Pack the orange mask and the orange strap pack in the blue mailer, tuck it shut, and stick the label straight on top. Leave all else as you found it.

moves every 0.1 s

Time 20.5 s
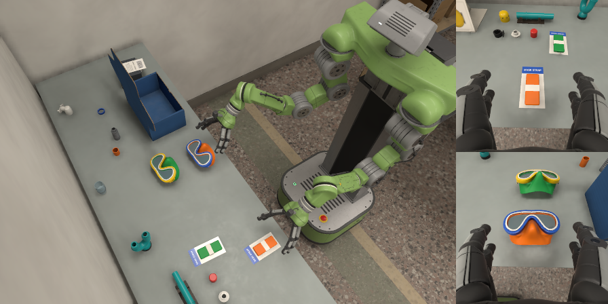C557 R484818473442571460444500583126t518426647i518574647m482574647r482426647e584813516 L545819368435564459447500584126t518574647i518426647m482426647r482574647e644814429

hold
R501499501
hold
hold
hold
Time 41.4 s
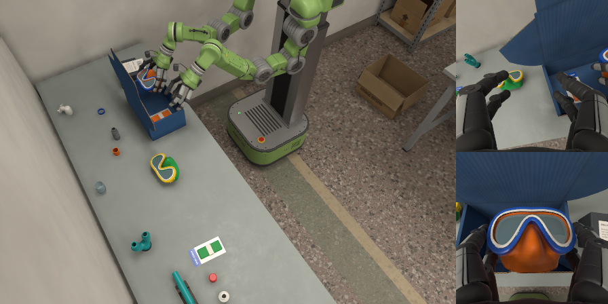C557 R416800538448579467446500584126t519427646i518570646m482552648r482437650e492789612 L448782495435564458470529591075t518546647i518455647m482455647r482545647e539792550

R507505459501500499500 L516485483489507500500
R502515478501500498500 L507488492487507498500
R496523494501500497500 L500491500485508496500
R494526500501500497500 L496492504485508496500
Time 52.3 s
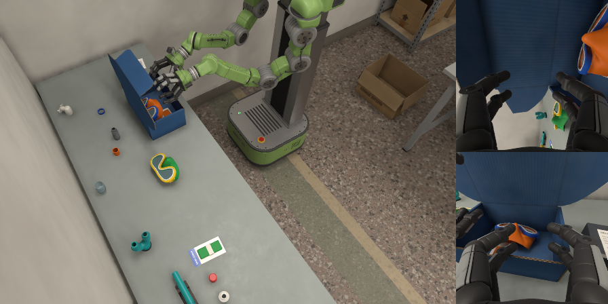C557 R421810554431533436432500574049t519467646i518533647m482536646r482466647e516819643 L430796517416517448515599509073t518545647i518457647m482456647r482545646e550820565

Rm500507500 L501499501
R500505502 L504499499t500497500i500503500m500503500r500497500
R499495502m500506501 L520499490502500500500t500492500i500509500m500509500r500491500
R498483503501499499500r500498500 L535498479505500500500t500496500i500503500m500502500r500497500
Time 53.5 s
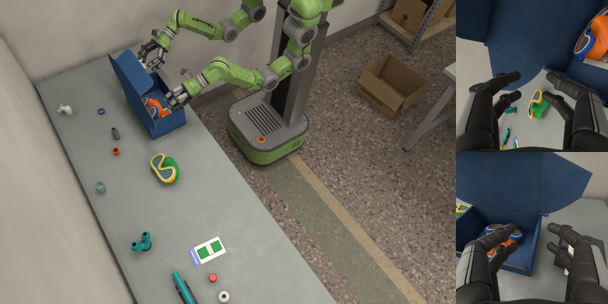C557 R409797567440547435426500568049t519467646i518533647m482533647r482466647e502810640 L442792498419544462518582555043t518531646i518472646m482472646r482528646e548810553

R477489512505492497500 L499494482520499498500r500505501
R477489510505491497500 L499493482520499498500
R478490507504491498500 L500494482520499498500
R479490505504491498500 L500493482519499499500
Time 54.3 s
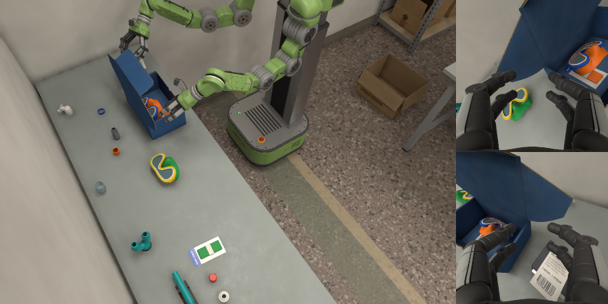C557 R391790572463559428411499545049t519467646i518533647m482533647r482466647e477792638 L441788484422562490519538591050t518533646i518467646m482467646r482533646e539789534

R479491503503491499500 L500494482519499499500
R480491503503490499500 L500494481519499499500
R480491503503490498500 L500495481520499499500
R481491503503491498500 L500495483519499499500
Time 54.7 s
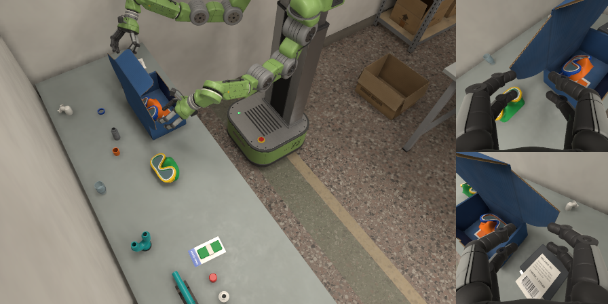C557 R382787573475563426405500532049t519467646i518533647m482533647r482466647e466780638 L441786476424564508519510598050t518533646i518467646m482467646r482533646e536778523

R489493502502495499500 L501496490511499499500
L502498496
L502499501500500500500
hold
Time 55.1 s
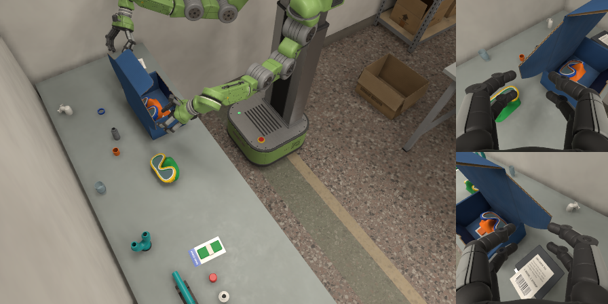C557 R379785573479564426404500528049t519467646i518533647m482533647r482466647e462775638 L441786473425564514518500598050t518533646i518467646m482467646r482533646e536773519

hold
hold
R500500500
R491500493500499501500 L490499499500498500500
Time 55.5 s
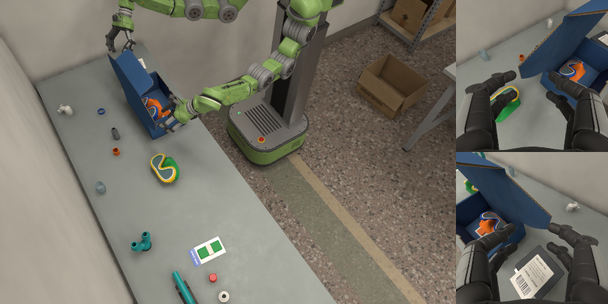C557 R379786573479564426404500528049t519467646i518533647m482533647r482466647e462775637 L441786473425564514518500598050t518533646i518467646m482467646r482533646e536773519

R475500480500498501500 L472498495500496501500
R473500469500498501500 L462499500500496501500
R489500466 L467500511500496500500
R506500473500505501500 L480500519499493500500
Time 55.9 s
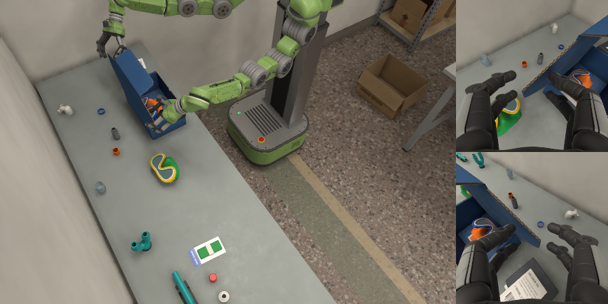C557 R371786561480564426403500526049t519467646i518533647m482533647r482466647e456767630 L426786475424564510512500599050t518533646i518467646m482467646r482533646e528770522

R515497486500513501500 L495498518499488501500
R517497497499518501500 L505498515499484501500
R516498501499519500500 L507498512500482500500
R513500502500519500500 L506499511500481500500
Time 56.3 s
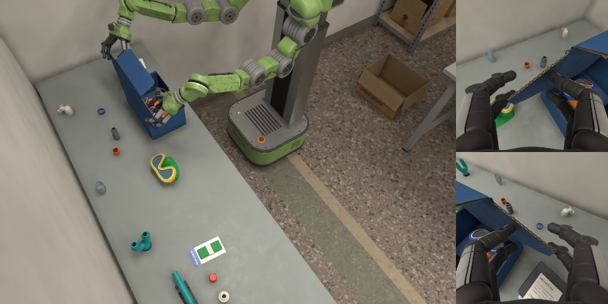C557 R376785559464564432411499546049t519467646i518533647m482534647r482466647e464776629 L427785480423564494493501600050t518533646i518467646m482466646r482533646e530777529

R512501502500520500500 L506500510500481500500
R513501501500520500500 L506500511500482500500m500502500
R513500501500520500500 L506500511500482500500
R513500501500520500500m500497500 L505500511500481500500t500500501m500503500
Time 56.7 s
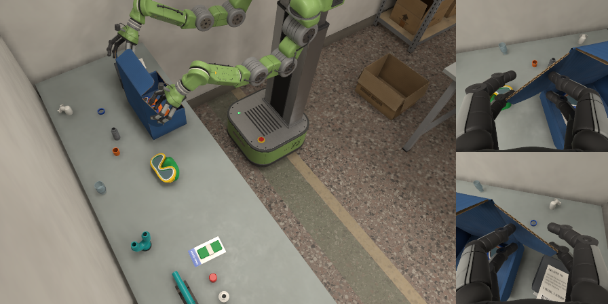C557 R380786560445563446430499571050t518467646i518533647m482535647r482466647e476784626 L430786483428564472464500593050t518533646i518467646m482465647r482533646e532783540

R513500500500520500500 L504499512500481500500m500504500
R511500499500516499500e512507490 L503499510500485500500
Rm500496500e505503493 Lm500505500
Lm500505500
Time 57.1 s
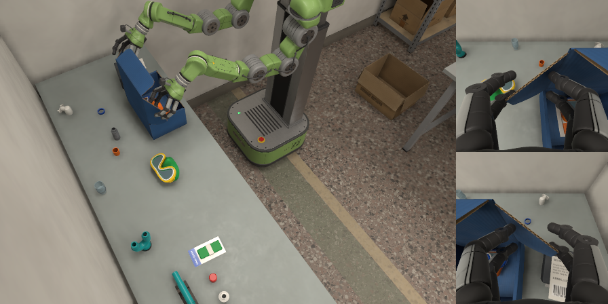C557 R384786560437564456443500582050t518467646i518533647m482535647r482466647e479786623 L431785486433563461450500586051t518533647i518467646m482465647r482533646e531784543

Lm500505500
Rm500496499 L501500501
R504499500500501500500i500495500m500499500r500505500 L502500504500499500500t500499499i500505500m500501499r500495500
R509499500500502500500 L504500509500498500500
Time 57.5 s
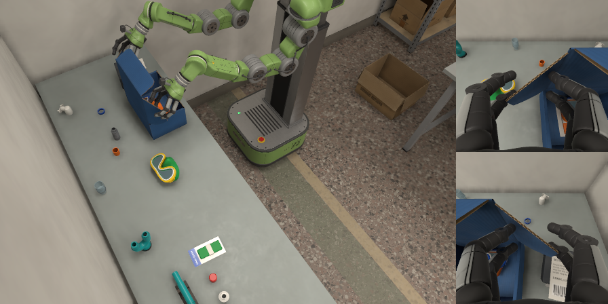C557 R384786560437564456443500582049t518467646i518532647m482534647r482467647e479786623 L431786486433563461449500586050t518533647i518468647m482467647r482532646e531784544

R513499499500502500500i500495500r500505500 L505500512501497500500i500505500r500495500
R514499499500502500500i500495500m500499500r500505500 L505498513501497500500i500505500m500501500r500495500
R514499499500503500500i500495500m500499500r500505500 L504498513500497500500i500505500m500500501r500495500
R513499499500503500500i500495500r500505500 L504499512i500505500r500495500
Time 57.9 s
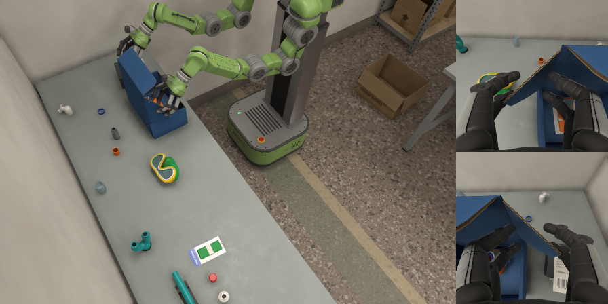C557 R388786560435564458446500584042t518467646i518525647m482536647r482474647e483788623 L433786491435564458446500584042t518532646i518474647m482463647r482526646e533786547

R513500498500503500500i500495500m500499500r500505500 L503499512500498500500i500505500r500495500
R512500497i500495500m500499500r500505500 L502499512500497500500i500505500m500501499r500495500
R511499496500502500500i500495500r500505500 L501499512500497500500i500505500r500495500
R511499496500503500500i500495500m500499499r500505500 L501499512500497500500i500505500m500501499r500495500
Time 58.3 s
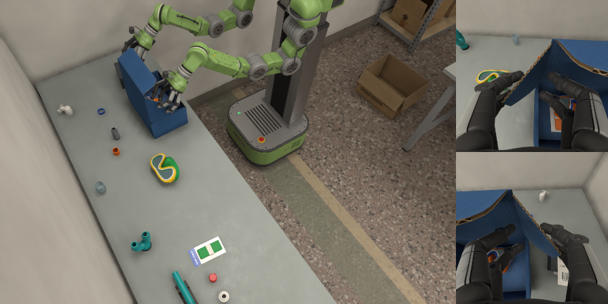C557 R393786559434564460449500586036t518467646i518519647m482538647r482480647e486789622 L434786495436564456443500582036t518532646i518480647m482461647r482520646e533787550

R511499495500503500500i500495500m500499499r500505500 L500499511i500505500m500501500r500495500
R511500495500503500500i500500499r500505500 L499500512500498500500i500500499m500501500r500495500
R510499494500502500500i500500499r500505500 L499500512500497500500i500500499r500495500
R509499494500502500500r500505500 L498500511r500495500
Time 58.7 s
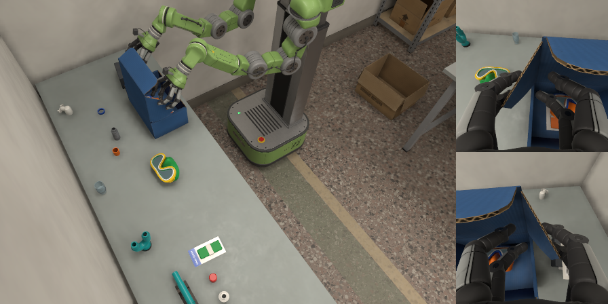C557 R397786556432564463452500588039t518467646i518522647m482537646r482486647e488789621 L433786499438564454440500580039t518532646i518478647m482461647r482514647e533787552

R508499494500502500500i500498499r500505500 L497499510500498500500i500502499r500495500
R508499493500502500500i500498499r500505500 L497499510500498500500i500502499r500495500
R507499493500502500500i500498499r500505500 L497499510500497500500i500502499r500495500
R507499492500503500500i500498499r500506500 L496499509i500502499r500495500
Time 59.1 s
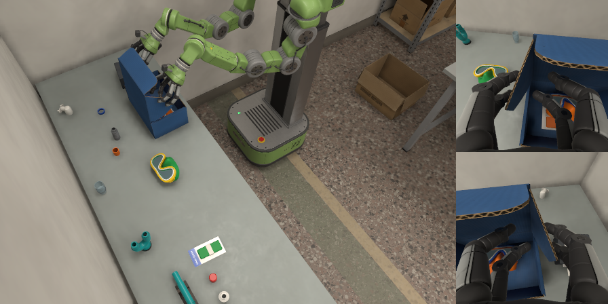C557 R399786554431564465455500589042t518467646i518525647m482537646r482491647e490789619 L432786503440564452438500578042t518532646i518474647m482462647r482508647e532787555

R507499491t500502500i500494498m500496500r500503498 L495500509500498500500t500498500i500506498m500504500r500497499
R506499491500502500500t500507499i500487496m500490499r500508495 L494500509500498500500t500493499i500514496m500511499r500492496
R505500493500502500500t500511498i500481494m500484498r500512493 L495499508500498500500t500489498i500520494m500517497r500488493
R503499496t500510497i500482494m500485497r500511494 Lt500490498i500518494m500515497r500488493
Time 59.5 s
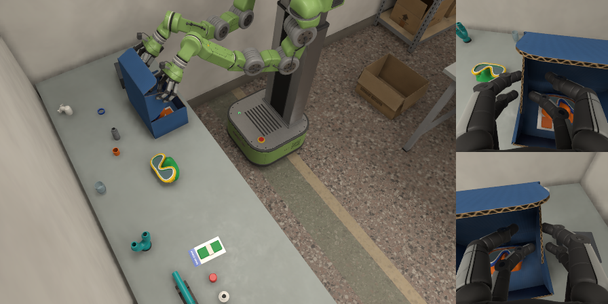C557 R401786550430564468458500591029t518474646i518519645m482528645r482500642e491788616 L430786506441564450435500576029t518526645i518481645m482472645r482500643e530786556

R503500499499500501500t500510498i500483495m500487497r500511496 L500500503499500501500t500491498i500517495m500513497r500489495
R504501502498499503500i500483495 L503501504498500503500t500494499i500517495
R507504504497499506500 L506505506497500505500
R510509506495500508500t500501500 L509508507495501508500m500502500
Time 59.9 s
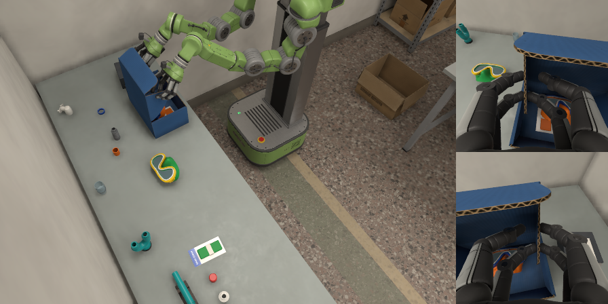C557 R402787551428560467459501591018t518483644i518518646m482518643r482502643e493792618 L431786507440560448434499575019t518517644i518482646m482482643r482498643e532789558

R513513507493500511500 L511513508493501511500
R514516508492499513500 L513517509491501513500
R514519508491499515500 L513520510490500514500
R513522508490499516500 L513522510489500515500
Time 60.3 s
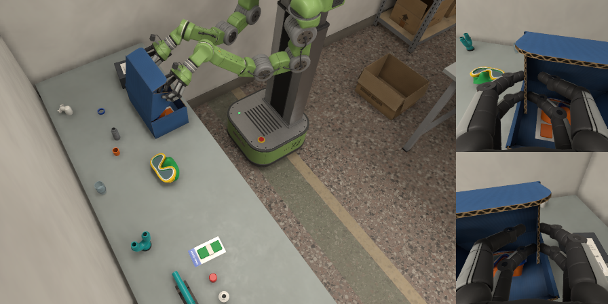C557 R407791554419543461458504591018t518484644i518517646m482518643r482502643e502805627 L436791510430542442435495576018t518516644i518483646m482482644r482498643e544803562

R512524507491500516500 L512524509489501515500
R511524506491500516500 L510525507489501515500
R510524506491499516500r500510495 L509524506489501514500r500490495
R508524507492498516500 L509525504489502514500
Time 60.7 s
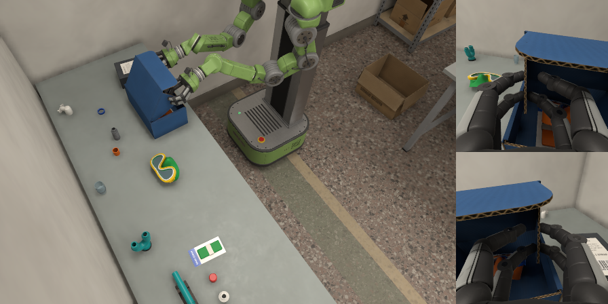C557 R412799557412518457457508590018t518484644i518517646m482517643r482502644e513818637 L440799513424518438436492577017t518516644i518483646m482482644r482498643e558816566

R506522508494497515500 L509523502489503512500r500490495
R503519509496495513500 L510520499489505508500
R501513508498495510500 L508514498492505505500
R501507505 L504508499495503502500
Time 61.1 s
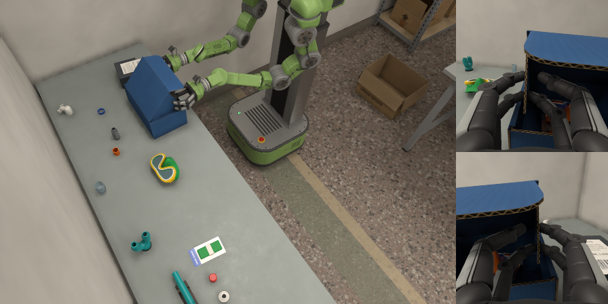C557 R413806560413499451451506587016t518484644i518516646m482517643r482502644e519825645 L443805513419499441441494581016t518516644i518484646m482482644r482498644e567823568

hold
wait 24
Li500513495r500492495
Lt500502501i500507497m500500501r500502499
Lt500505502i500498500m500497502r500517502
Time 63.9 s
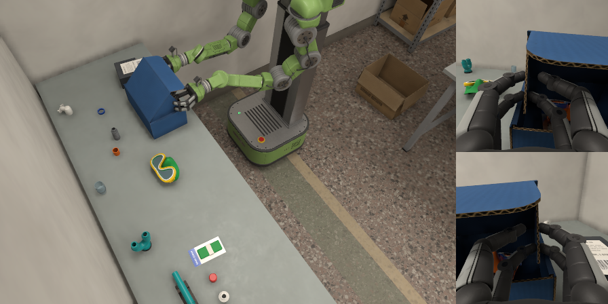C557 R413806560413498451451506587016t518484644i518516646m482517643r482502644e519826645 L444806512419498442442495581016t518517644i518485645m482482644r482499644e567824568

Lt500505503i500494501m500496503r500523503
L501500500i500493502r500520503
Li500495501r500511501
L506499501501500498500
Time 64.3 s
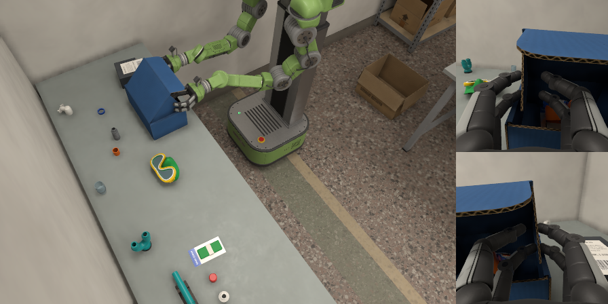C557 R413806560413498451451506587014t518484644i518514645m482518643r482502644e519826645 L443806513419498442442496581029t518522647i518477647m482477647r482521647e567824568

L518498503503502492500
L529496506505504487500i500501499m500501499
L533493506507504484500
L530492503509503483500i500501500
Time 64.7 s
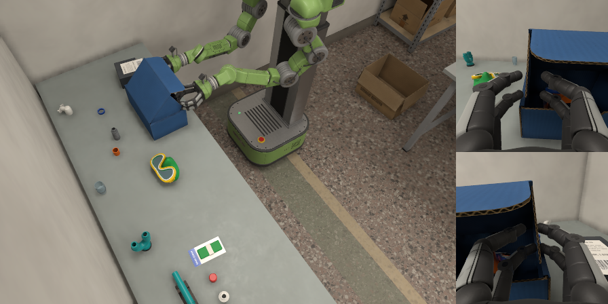C557 R413806560413498451451505587014t518484644i518514645m482517643r482502644e519826645 L455805514418518446445500584029t518522647i518477646m482478646r482522646e577816570

L525492498510502483500i500501500
L520490488511502483500
L515488475511503483500e479482487
L510483466510504484500e465484477
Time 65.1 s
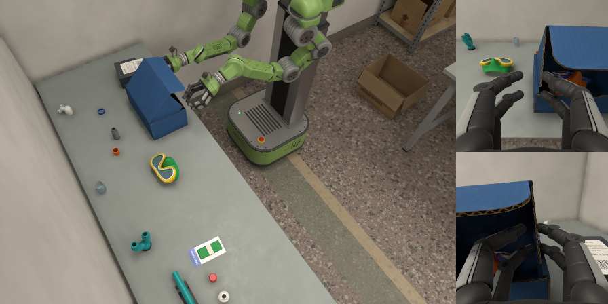C557 R413806560413498451451505587014t518484644i518514645m482517643r482502644e519826645 L462803510422541452448500585028t518522647i518478647m482478646r482522646e574810568

L504476463510504484500e454481465
L496467467510504484500e447473458
L488457473508503486500e444464457
Re500500500 L481452480506502488500e448452461
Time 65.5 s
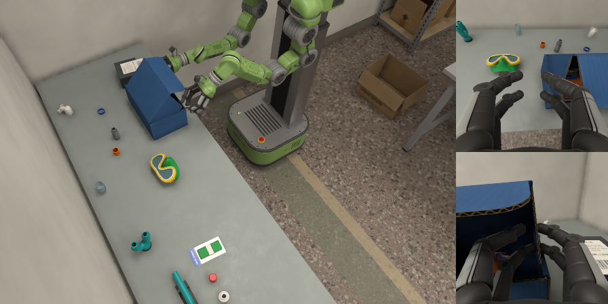C557 R413806560413498451451505587014t518484644i518514645m482517643r482502644e519825645 L460791496431562463453500588028t518522647i518478647m482478646r482522646e553800553

L476449484506502489500
L470456490507502490500
L461474500508503492500
L453495510509504494500
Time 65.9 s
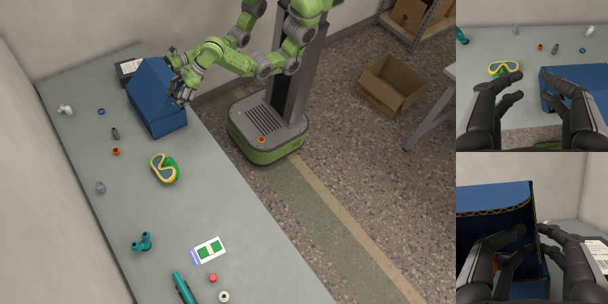C557 R413806560413498451451505587014t518484644i518514645m482517643r482502644e519826645 L448775492440575472456498590028t518522647i518478647m482478646r482522646e535777542

L450510517510504496500
L450518520510503497500
L451521521510503498500
L454522523509503499500
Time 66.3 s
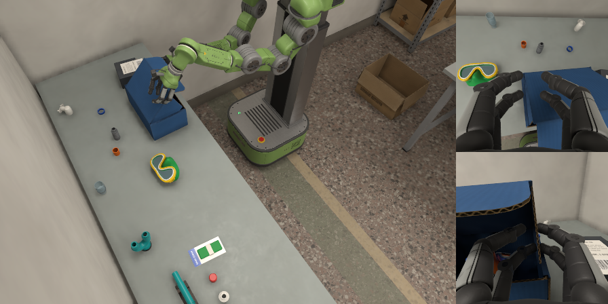C557 R413806560413498451451505587014t518484644i518514645m482517643r482502644e519826645 L428781499444582487460487591028t518522647i518478647m482478646r482522646e523766540

L458523530507503499500
L467522536504502500500e480504511
L481521537502501501500
L493517530
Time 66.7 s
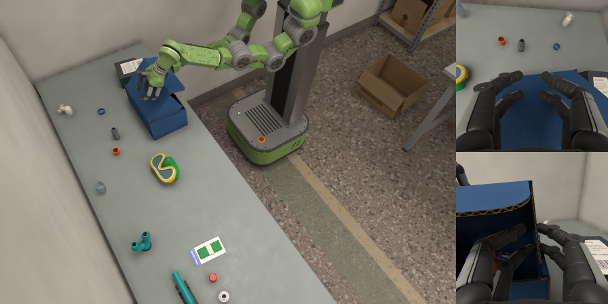C557 R413806560413498451451505587014t518484644i518513645m482517643r482502644e519826645 L414790513445584495462481591028t518522647i518478647m482478646r482522646e515766544

L500509517
L501503506
hold
hold
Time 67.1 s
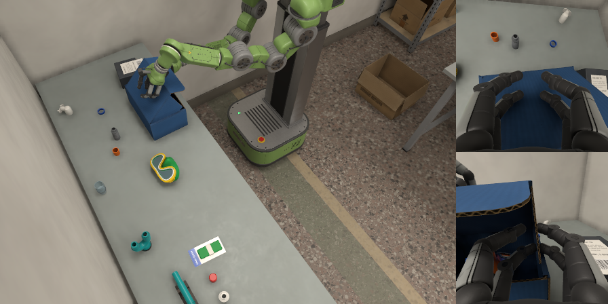C557 R413806560413498451451505587014t518484644i518513645m482517643r482502644e519826645 L414792517445583495462481591028t518522647i518478647m482478646r482522646e516769546

hold
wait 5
Rm500498500 L504502498
Rt500499501i500492497m500500501r500503497 L507504497499501501500
Rt500496502i500501499m500502502r500489501 L506503497
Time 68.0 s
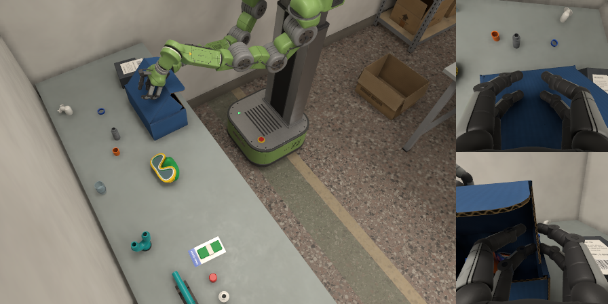C557 R413806560413498451451505587014t518483644i518513645m482518644r482501644e519826645 L416794516444583494463481591028t518522647i518478647m482478646r482522646e517772546

R502500502502500500500t500495503i500508501m500504503r500478503
R509498509506498496500i500509501m500504502r500478503
R517495517510496491500 L501500501
R522493519511496488500i500503501r500494500 Lm500500501
